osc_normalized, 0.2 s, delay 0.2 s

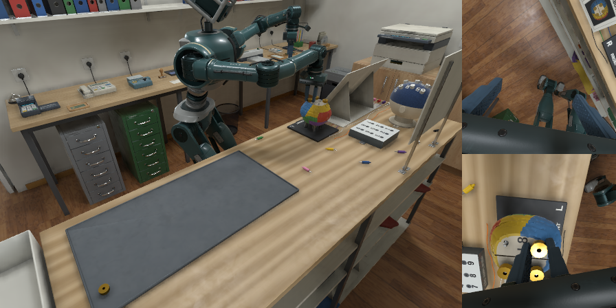R 522 10 165, 0 0 -100, -97 25 0, 24. L 368 331 284, 0 0 -100, 19 -98 0, 110. Base. Camera 545 -1214 642, -27 79 -56, 95 32 -2

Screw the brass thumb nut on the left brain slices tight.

[0.000, 0.000, 0.000, 0.000, 0.002, 0.711, 0.30, 0.000, 0.000, 0.000, 0.000, 0.000, 0.000, -1.00, 0.000, 0.000, 0.000]
